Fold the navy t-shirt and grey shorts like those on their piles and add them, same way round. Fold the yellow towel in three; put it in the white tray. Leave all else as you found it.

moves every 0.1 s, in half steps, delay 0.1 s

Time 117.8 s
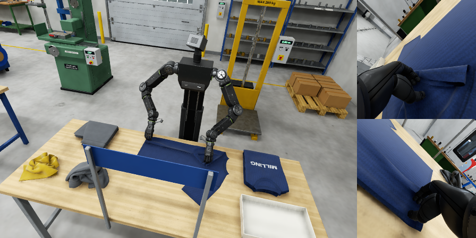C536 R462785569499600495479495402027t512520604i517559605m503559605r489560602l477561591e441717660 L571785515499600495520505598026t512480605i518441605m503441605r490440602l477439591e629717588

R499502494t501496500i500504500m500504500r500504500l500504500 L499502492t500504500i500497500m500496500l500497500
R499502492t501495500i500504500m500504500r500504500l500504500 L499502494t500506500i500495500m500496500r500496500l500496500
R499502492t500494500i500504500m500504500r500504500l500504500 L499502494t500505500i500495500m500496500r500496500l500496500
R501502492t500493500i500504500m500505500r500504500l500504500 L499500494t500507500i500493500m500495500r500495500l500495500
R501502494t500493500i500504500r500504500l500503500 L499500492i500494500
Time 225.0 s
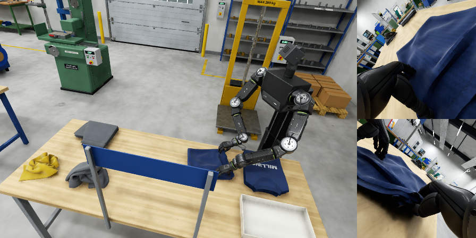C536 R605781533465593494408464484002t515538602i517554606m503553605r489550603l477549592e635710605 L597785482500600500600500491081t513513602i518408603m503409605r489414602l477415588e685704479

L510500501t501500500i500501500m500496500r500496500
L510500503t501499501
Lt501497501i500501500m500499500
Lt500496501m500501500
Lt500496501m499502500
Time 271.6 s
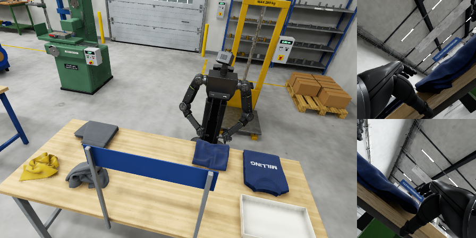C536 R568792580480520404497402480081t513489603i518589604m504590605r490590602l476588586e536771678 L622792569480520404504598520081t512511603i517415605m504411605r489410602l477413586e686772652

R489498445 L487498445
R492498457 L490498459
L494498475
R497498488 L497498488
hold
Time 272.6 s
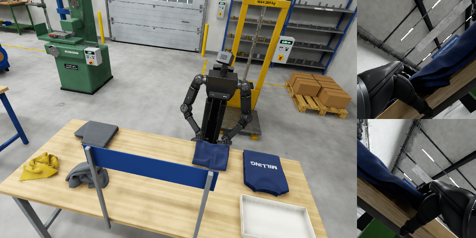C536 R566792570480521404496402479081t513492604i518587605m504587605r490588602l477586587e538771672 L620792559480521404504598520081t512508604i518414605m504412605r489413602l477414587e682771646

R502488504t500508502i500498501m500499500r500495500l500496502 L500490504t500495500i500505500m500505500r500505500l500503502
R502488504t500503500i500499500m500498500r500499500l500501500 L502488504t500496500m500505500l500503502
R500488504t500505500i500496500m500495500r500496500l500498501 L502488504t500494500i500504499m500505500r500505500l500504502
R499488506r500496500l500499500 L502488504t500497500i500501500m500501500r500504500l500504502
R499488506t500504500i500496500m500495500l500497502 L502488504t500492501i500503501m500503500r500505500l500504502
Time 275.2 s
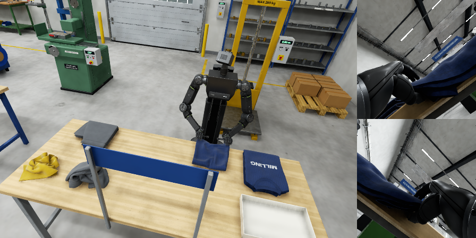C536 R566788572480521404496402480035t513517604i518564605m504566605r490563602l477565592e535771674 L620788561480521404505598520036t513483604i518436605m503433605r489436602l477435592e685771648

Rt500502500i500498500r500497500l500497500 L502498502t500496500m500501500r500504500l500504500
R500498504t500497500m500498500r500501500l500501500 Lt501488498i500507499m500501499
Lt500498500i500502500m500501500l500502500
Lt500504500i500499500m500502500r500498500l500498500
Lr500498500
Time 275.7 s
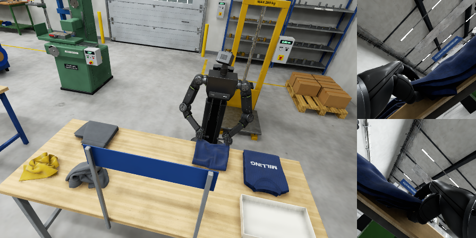C536 R566787572480521404496402480032t513517604i518562605m504563605r490562602l477564592e535771675 L620788561480521404505598520028t513479604i518440605m503436605r489439602l477438592e686771648

Rt500502500i500498500m500498500r500497500l500498500 L500498502t500501500i500501500m500502500r500501500l500501500
Rt500503500m500499500r500494500l500494500 L500498504t500497500m500501500r500505500l500505500
Rt500510499i500494499m500498500 Lt501488498i500506499m500502500r500505500
Rt500501500i500499500m500499500r500499500l500498500 Lt500499500i500501500m500500501r500501500l500501500
Rt500508498i500495499m500497499r500497500l500497500 Lt500493499i500504500m500503500r500503500l500503500
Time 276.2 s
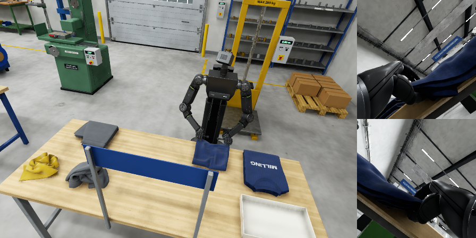C536 R566788572480521404496402480024t513523604i518558605m504561605r490557602l477559592e535771675 L620788561480521404505598520023t513476603i517443605m503439605r489442602l477441592e686771648

R502498502t501513496i500492498m500495499r500496500l500497500 Lt501488497i500507499m500505499r500504500l500503500
Rt501514496m500495499l500497500 Lt501484495i500509497m500506498l500504500
R502498504t501513496i500492498m500495499r500497500l500497500 Lt501487496i500509498m500506499r500504500l500504500
Rt501509497i500493498m500496499r500498500l500497500 L502498504t501491497i500507498m500505499r500503500l500504500
Rt501509497i499492498m500496499r500497500l500497500 Lt501491497i499508498r500503500
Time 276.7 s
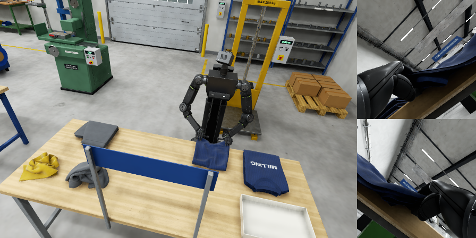C536 R566787572480521404496402480006t513534601i518552604m504554604r490553603l476555592e535771675 L620788561480521404505598520006t514466601i518448604m503446604r489447602l477446592e686771648

R502500504t501510497i499492498m500496500l500497500 L501500506t501490496i499509497m500504499r500503500l500503500
Ri499491498r500497500 Lt500493498i500508498m500503500r500503500
Rt501510496m500496499r500497499l501498500 Lt501492497i500509498
R500498504t501512495i500489497m500495499r500496499l501497500 Lt501489496i500511497m500504499r500502500l500502500
R500498504t502513495 Lt501487495i499512496m500505498r500502500
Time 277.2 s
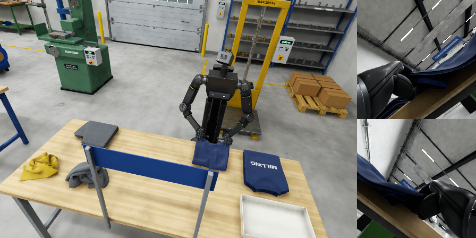C536 R566788572480521404496402480004t513534602i517551605m503551604r489549602l477550592e535771675 L620788562480521404505598520005t514466602i518448605m503448604r489451603l477450592e686771649

Ri500488496 L500498504i499512496r500503499l500502500
Rt501514494m500495498r500498500l500498500
Rt501515494i499487496r500497500 Lt501486494i500513496
Lm501505499l500501500
Rm500495498 Lr500502500
Rt502516493i500486495m500494498r500498499l500499500 Lt501485494i499514495l500501500
Lm500505498l500501500
Lr500502500
Rr500498500l500499500 Li499515495l500501500
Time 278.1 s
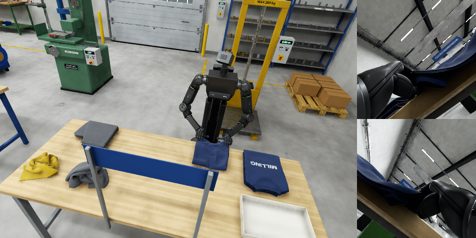C536 R566787573480521404496402480004t514534603i517551606m503550605r489546603l477546592e535771675 L620788562480521404505598520004t515465603i518448606m504450605r489454603l476453592e686771649

Lt501484493m500506498
Lr501502499
Ll500501500
Lr500503499
Li499515494
hold
R502500504
hold
Rm501494498
R500498502r501498499
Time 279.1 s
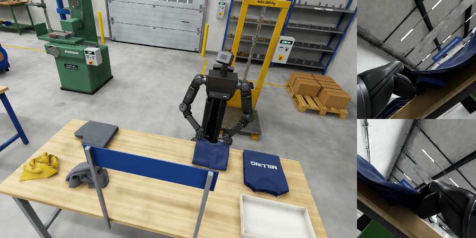C536 R567788573480521404496402480004t514534603i517551606m503549605r489546603l477546592e535771675 L620787562480521404505598520004t514466603i517449606m503450605r489455603l476454592e686771649

Rt501517493
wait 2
Ri499485495l500499500
R500494502t501517492 L502494502
R500486502m500494497 L502486502
R500474502500502498500t502518492r500497500 L502474502500498502500
R500462504 L502462502
R500450502 L502448502502498500500
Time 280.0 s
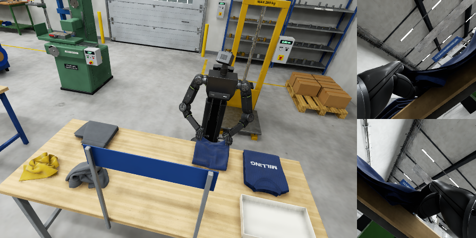C536 R566785573480521404496402479003t513534603i516551606m503549605r489545603l477545592e534770676 L620785562480521404504598520003t514466603i517449606m503451605r489455602l476454592e687771649

R500440502502500498500m501494497r500498499 L502440500504500500500
R500434496506500499500 L500434496506500499500
R499432492510500499500 L499432490508500499500
R497432488510500499500 L497432486510500499500
R497436484510500497500 L497436484510500499500e499502508
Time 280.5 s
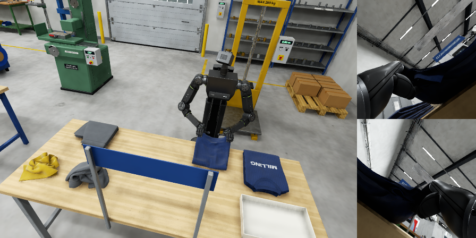C536 R566774572480525405495403475003t514534603i516551606m504549605r489543603l477545592e531770678 L620774561480525405505597524003t514466603i517449606m503451605r489455602l476454592e690770651

R495444484508500497500 L497444484510500499500
R497454486506500499500 L497454486
R497468490m500494498 L499466490504500498500
R499480494502500500500 L498480496
hold
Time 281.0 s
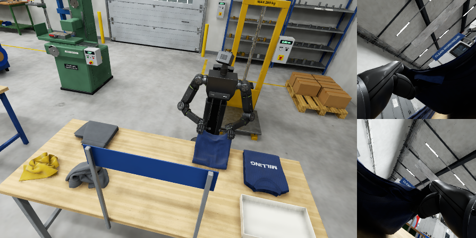C536 R565765569480530407493405470003t514534603i516550606m504549605r489543603l477545592e530769678 L620765558481531407506595530003t514466603i517449606m503451605r489455602l476454592e689771652

Ri501485494m500494497l500499500
hold
hold
hold
hold
hold
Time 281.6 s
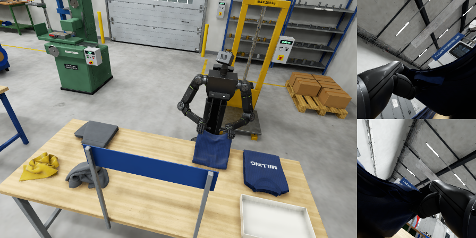C536 R565764569480531407493405470003t515533603i519550606m503549605r489543603l477544592e531769678 L620764557481531407506595530003t514466603i517449606m503451605r489455602l476454592e689771652

R498490496502500498500 L500490496502500500500
R497480490504500498500 L499480488504500500500
R496466480508500499500 L496464478508500499500
R494454473512500499500 L494452471512500497500
R495440469514500497500 L493440469514500497500
R495430467516498497500 L493432469516500497500
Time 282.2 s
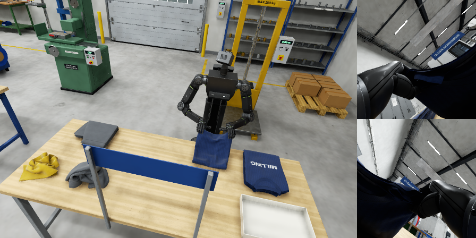C536 R565760565480535409492406465003t515533603i519550606m503549605r489543603l477544592e531769675 L619760554481535408507594535003t514466603i517449606m503451605r489456602l476454592e687771649

R494424471516498495500 L494424473516502497500
R494422475516498495500 L496422478516502495500
R497420486518500496500 L497420486518502496500e510474435
R499420492520500496500 L497420492520500496500e512468431
R500418498522500496500 L498420498522500496500
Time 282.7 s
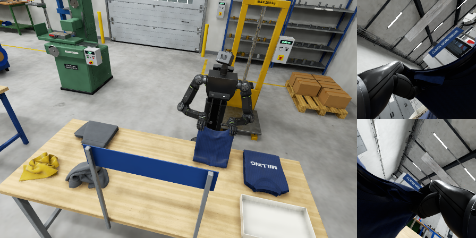C536 R563746560482546413490411455003t515533603i519550606m503549605r489543603l477544592e529766667 L618746549482546413509589545003t514466603i517449606m503451605r489456602l476454592e687768639

R500418500524500496500 L498420500525500494500m500505498
R500422502524500496500 L500422502525502494500
R502426502522498496500e487464437 L500428502525502494500
R502438502518498496500t501520491 L500438502520502496500l500501500
R500452502514498497500 L500452504514500497500t501482493
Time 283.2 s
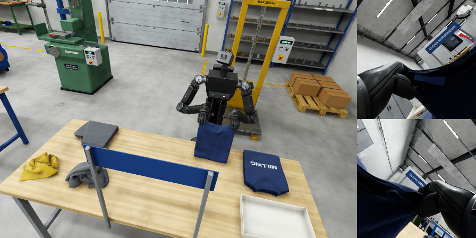C536 R563732560484560422487420441003t515533604i519550606m503548605r489543603l477544592e527760655 L618732548484560422512580559003t514466603i517449606m503451605r489456602l476454592e686761626

R500468502510500499500 L500468504508500497500
L500482504504500498500t501482492i500515495m501505498
Li499516495m501506498
Lr501502500
Lt500481491m500506497l500501500
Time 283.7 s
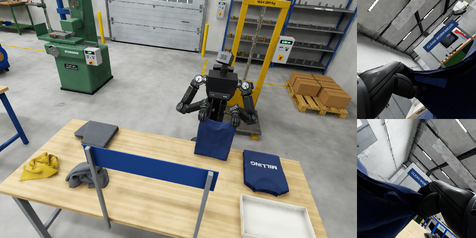C536 R563727560485564425487424437003t515533604i519549606m503548605r489543603l477544592e527758652 L618727549484564425513577563003t515466604i517449606m504451605r489456602l476455592e685759623

Li500516494m500506497
hold
R502496502 L502496502
R502486502e498486500 L502486502t501480491e502484498
R502470502e498470500 L502470502e502468498
R500452504e498454500 L500454502r500502499e500452498
R500438504e500444498 L500438504i500517494e498442496
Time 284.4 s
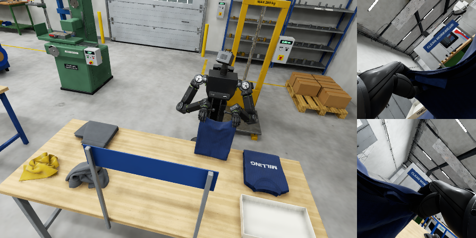C536 R564724560485564425487424437003t515533604i519549606m503548605r489543603l477544592e527754651 L618724548484564425513577563003t514466604i517449606m503452605r490457603l476456592e685755623

R500428504e501438494 L500428504e497436492
R500430502e501438494 L500430502r500501500e497436494
R500436502e500440496 L500434502l500501500e498440496
R500440502e500442498 L500440502e498442498
R502440502e500442500 L502440502e498442498
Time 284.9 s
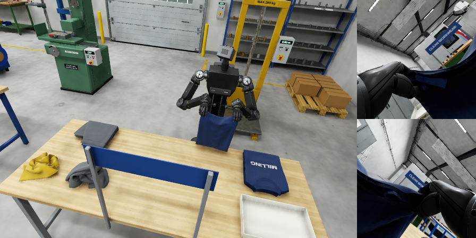C536 R563712560484564425487424437003t515533604i519549606m503548605r489543603l477544592e527743651 L618712548484564425513577563003t514467604i517450607m503452605r489457603l476457592e685743622

R502440504e500442500 L502440504e500442500
R502442504e500442500 L502440502e500442500
R500440504e500442500 L500440504e498442500
R500442502e500442500 L500440502e498442500
R500440502e500442500 L500440502e498442500
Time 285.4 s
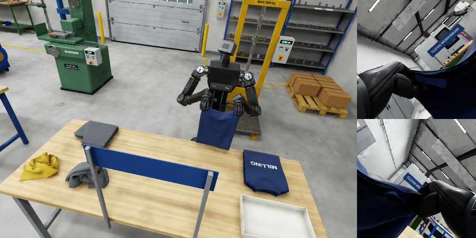C536 R563700560484564425487424437003t515533604i519549606m503548605r489543603l477544592e527731651 L618700548484564425513577563003t514467604i517450607m503452605r489457603l476457592e685732622

R500442502e500442500 L500442502e500442500
R500446502e500444502 L502448502e502444502
R502456502e499448508 L502458504e503448506
R502472502 L502472504
hold
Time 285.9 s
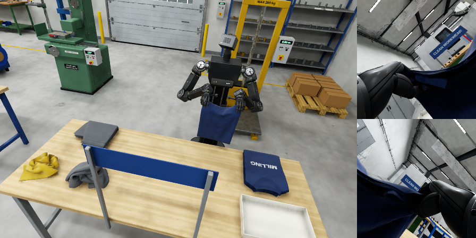C536 R563690560485564425487424437003t515533604i519549606m503548605r489543603l477544592e527721651 L618690548484564425513577563003t514467604i517450607m503452605r489457603l476457592e685722623

hold
hold
R500496502
R500496504 L500496502
hold
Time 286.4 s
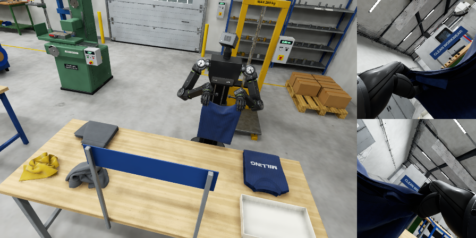C536 R564690560484564425487424437003t515533604i519549606m503548605r489543603l477544592e527720651 L618690548484564425513577563003t514467604i517450607m503452605r489457603l476457592e686721623

hold
hold
hold
hold
hold
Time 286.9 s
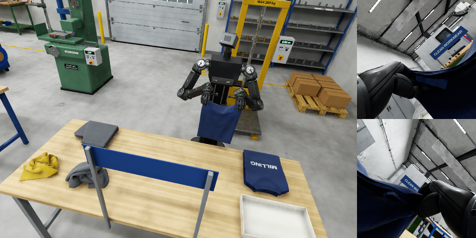C536 R563689560484564425487424437003t515533604i519549606m503548605r489543603l477544592e527720652 L618689548484564425513577563003t514467604i517450607m503452605r489457603l476457592e685721623

hold
hold
hold
hold
B500503499
B500511499
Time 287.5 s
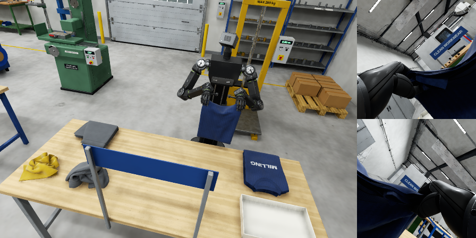C536 R563689560484564425487424437003t515533604i519549606m503548605r489543603l477544592e527720652 L618689548484564425513577563003t514467604i517450607m503452605r489457603l476457592e686721622

B500521499
B500531500
B500540500
B500548499
B501555498
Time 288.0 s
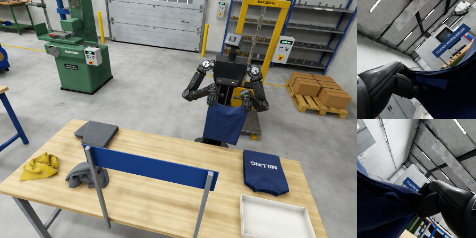C536 R580689557484564425487424437003t515533604i519549606m503548605r489543603l477544592e544720648 L634689545484564425513577563003t514467604i517450607m503452605r489457603l476457592e702721619

B501560498
B500564499
B500567499
B501569498
B501569498
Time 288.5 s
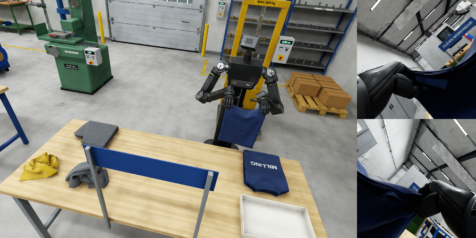C536 R611689550484564425486423437003t515533604i519549606m503548605r489543603l477544592e575720642 L665689539484564425514577563003t514467604i517450607m503452605r489457603l476457592e734721612

B500567498
B500564499
B501559499
B501553499
B500546499
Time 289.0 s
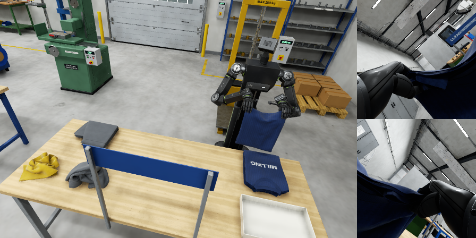C536 R643689544483564425486423437003t515533604i519549606m503548605r489543603l477544592e606720636 L697689532483564425514577563003t514467604i517450607m503452605r489457603l476457592e765721605

B500538499
B500528499
B500519499
hold
hold
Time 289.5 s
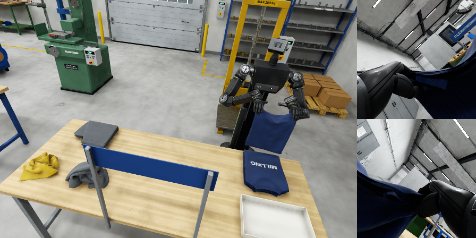C536 R655689541483564425486424437003t515533604i519549606m503548605r489543603l477544592e619720634 L709689529483564425514577563003t514467604i517450607m503452605r489457603l476457592e777721602

hold
hold
hold
hold
hold
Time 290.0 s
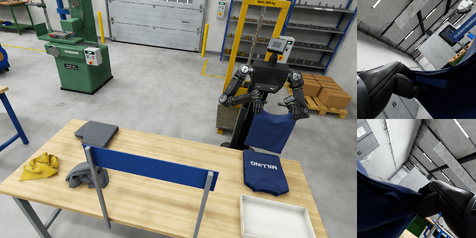C536 R654689541483564425486424437003t515533604i519549606m503548605r489543603l477544592e619720634 L708689529483564425514577563003t514467604i517450607m503452605r489457603l476457592e777721602

R502502502502500500500 L502502502502500500500
R500508502506500499500 L500506502506500499500
R504514500510500497500 L504514502510500497500
R506518499514500497500 L506520501514500497500
R508524497518498496500 L508524499518498496500
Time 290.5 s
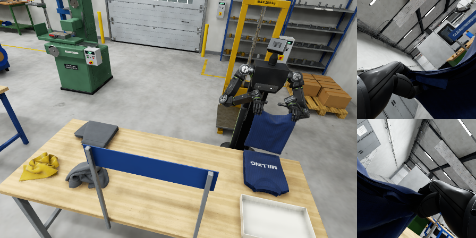C536 R655691541484568428485426434003t515533604i519549606m503548605r489543603l477544592e620720633 L709691529484568428515574566003t514467604i517450607m503452605r489457603l476457592e777721602

R508528497520498496500 L510528499520498496500
R508530497522498496500 L508530499522498496500
R510530497522498496500 L508532499525498494500m500506498
R510530497524500496500 L508530499525498494500
R510530495524500496500 L510530499525500494500r500502499
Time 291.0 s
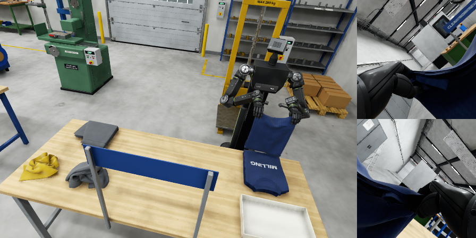C536 R656698540487578439484437424003t515533604i519549606m503548605r489543603l477544592e622720631 L710698528487578439516563576003t514467604i517450607m503453605r489457603l476457592e777720601

R510528497522500496500e525504486 L510530499522500496500t501479490m501506497
R508526497520498496500e541516494 L510528499520500496500
R506522499516498495500e558528501 L508522501516498497500
R506516501512498497500e568532504 L506516503512498497500
R504510500508500499500e554524505
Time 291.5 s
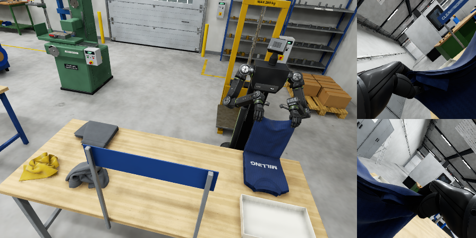C536 R658703539490586450483449416003t515533604i519549606m503548605r489543603l477544592e629723630 L712703528489586449517552584003t515467604i517450607m504453605r489458602l476457592e777719600

R502504502e532514503 L502504502504500498500
L500500502
hold
hold
hold
hold
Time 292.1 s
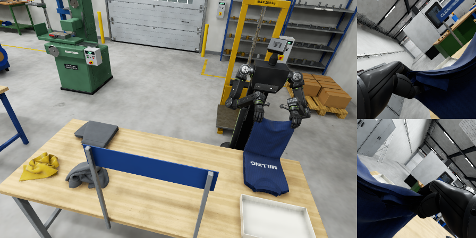C536 R658704539489587451482450415003t515533604i519549606m503548605r489543603l477544592e634725630 L712704528490587451518550585003t515467604i517450607m504453605r489458602l476457592e777719600

hold
Re510504499
hold
hold
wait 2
R500506504 L500506504
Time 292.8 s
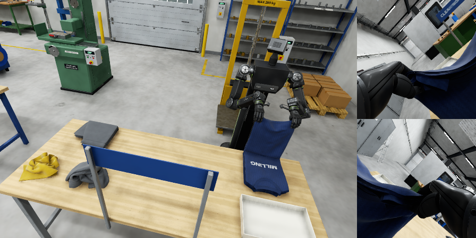C536 R658704539489587451483450415003t515533604i519549606m503548605r489543603l477544592e635725630 L712704528490587451518550585003t515467604i517450607m504453605r489458602l476457592e777719600

R500516504 L498516504
R498526504 L496526504
R494532499500500498500 L494532499
R491532489502500498500 L491532489502500500500
R488530475504500498500 L490528475504500500500
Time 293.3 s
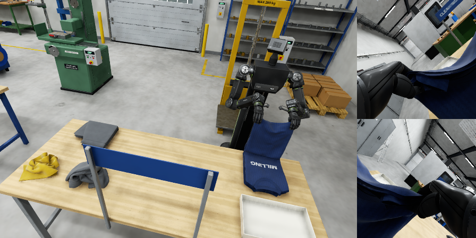C536 R658709539490587451482450415003t515533604i519549606m503548605r489543603l477544592e634727633 L712709528490587451518550585003t515467604i517450607m504453605r489458602l476457592e777721602

R488524457 L490524457506500501500
R489520443506500499500e491474467 L489520443506500499500e482482472
R489518437506500499500e482464458 L490518435506500499500
R487520437506500499500e482464456 L488518435
R487522441506500499500 L487522441506500499500
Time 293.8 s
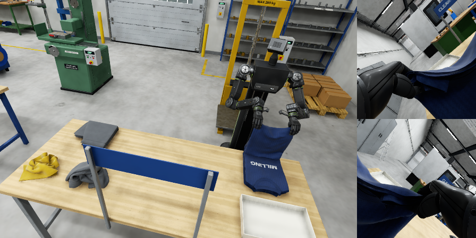C536 R655714528490589455482454413003t515533604i519549606m503548605r489543603l477544592e633723627 L709714517491589455518546587003t515467604i517451607m504453605r489458602l476457592e773718597

R489524445506500499500 L489524447506500499500
R490526449506500499500e497470466 L488526449508500499500
R490528451506500499500e489466467 L490530451508500499500
R488532453508500499500e491466467 L490532451508500499500
R488534453508500497500e499470468 L490536453508500499500
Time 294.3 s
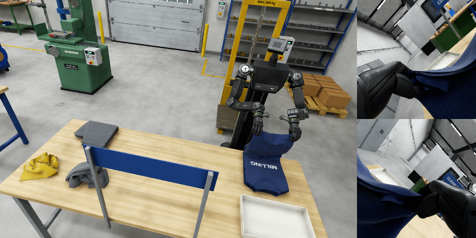C536 R653719518491591459481458411003t515533604i519549606m503548605r489543603l477544592e631717621 L707720507492591460518541589003t515467604i517451607m504453605r489458602l476457592e768715593

R490538453508500497500e501468468 L490538455506500499500
R492540455508500497500e499466468 L492540457506500499500
R492538459506500499500e501468470 L492538459506500499500
R491536465506500499500 L493538463506500499500
R492530471 L492530471506500499500
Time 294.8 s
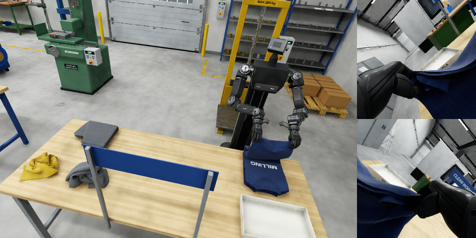C536 R651727509493593465481464409003t515532604i519549606m503548605r489543603l477544592e632711615 L705728498493593465519536591003t515467604i517451607m504453605r489458602l476457592e763712589

R494524479504500498500 L496524480
L497514490
R500506496
hold
L500498502
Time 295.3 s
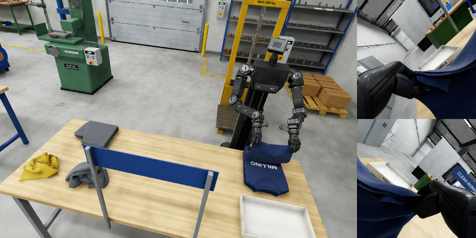C536 R651731506493594466481466408003t515532604i519549606m503548605r489543603l477544592e633710613 L704731495493594466519534592003t515467604i517451607m504453605r489458602l476457592e760711588

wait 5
L502496504
hold
hold
L502498502
hold
hold
hold
R500498504 L501498506 B501500500
R501498506 L501498508 B502500500
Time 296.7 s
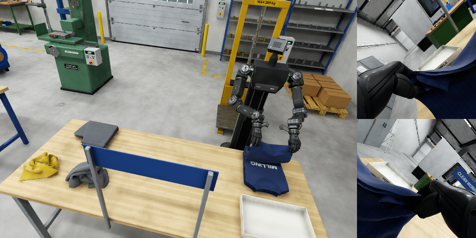C536 R651731506493594466481466408003t515532604i519549606m503548605r489543603l477544592e633710613 L705731495493594466519535592003t515467604i517451607m504453605r489458602l476457592e760711588

R501498510 L501498510 B503500500
R503498512 L501498510 B504500500
R503498514 L503498514 B505500500
R503496516 L503498516 B506500500
R502498518 L504498518 B507500500
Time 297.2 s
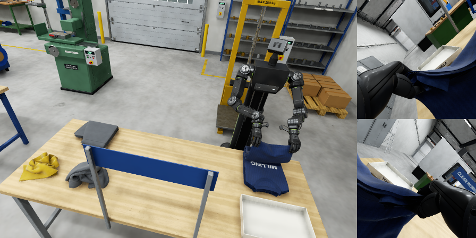C536 R651731505493594466480466408003t515532604i519549606m503548605r489543603l477544592e632711612 L705731494493594466519535592003t515467604i517451607m504453605r489458602l476457592e761712587

R504498522 L504498520 B508500500
R504498524 L506500525 B509500500
R506498527 L506498527 B510500500
R506498529 L506498529 B510500500
R505498531 L505498531 B511500500
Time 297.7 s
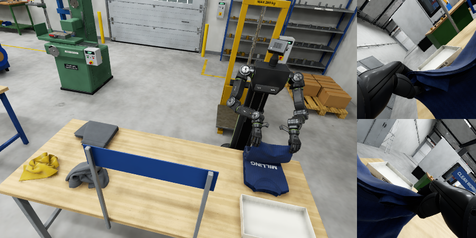C536 R651731505493594466481466408003t515532604i519549606m503548605r489543603l477544592e630714610 L705731494493594466519535592003t515467604i517451607m504453605r489458602l476457592e763714585

R507498533 L507498533 B512500500
R507498535 L507498535 B513500500
R507500535 L507500535 B514500500
R507500537 L507500537 B514500500
R509498539 L509500539 B515500500
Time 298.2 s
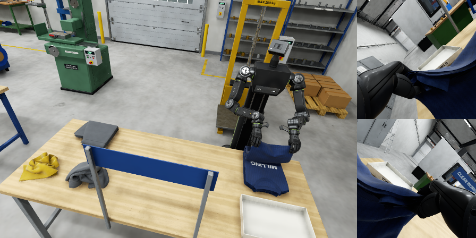C536 R650731505493594466480465408003t515532604i519549606m503548605r489543603l477544592e627717608 L704731494493594466519535592003t515467604i517451607m504453605r489458602l476457592e764717581

R508498543 L508498543 B515500501
R508496543 L510498543 B516500501
R508500545 L508498545 B517500500
R508498545 L508498545 B517500500
R510500545 L508498545e525508518 B517500500
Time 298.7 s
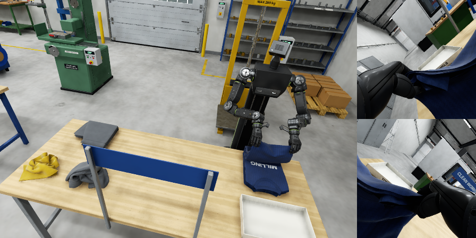C536 R651731505493594466481465408003t515532604i519549606m503548605r489543603l477544592e623720605 L705731493493594466519535592003t515467604i517451607m504453605r489458602l476457592e767720578

R510498547 L510498547 B517500500
R510498549 L510498549 B518500500
R510498549e486510523 L510500549 B518500500
R510500547 L510500547 B519500500
R510500547 L510500547 B519500500
